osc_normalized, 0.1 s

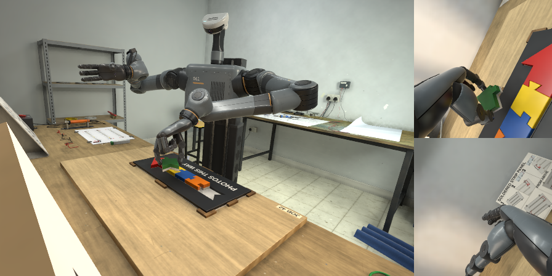R 514 -284 1214, 89 46 -2, 46 -88 -14, 96, tips 17 -13 122, 29 106 124, 6 107 125, -18 107 121. L 574 91 948, 26 21 -94, -76 64 -6, 29, tips 16 -14 124, 26 -73 125, 6 -45 63, -13 -42 57. Base. Camera 1140 483 1209, -88 -41 -26, -44 90 6

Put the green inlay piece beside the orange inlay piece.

[0.000, 0.000, 0.000, 0.000, 0.000, 0.000, -1.00, 0.000, 0.000, 0.000, 0.000, 0.000, 0.000, 0.000, 0.000, 0.000, 0.000, 0.000, 0.000, 0.001, 0.125, -0.007, 0.002, -0.001, 0.113, 0.71, 0.000, 0.000, 0.000, 0.000, 0.000, 0.000, 0.000, 0.000, 0.000, 0.000, 0.000, 0.000, 0.000, 0.000, 0.000]
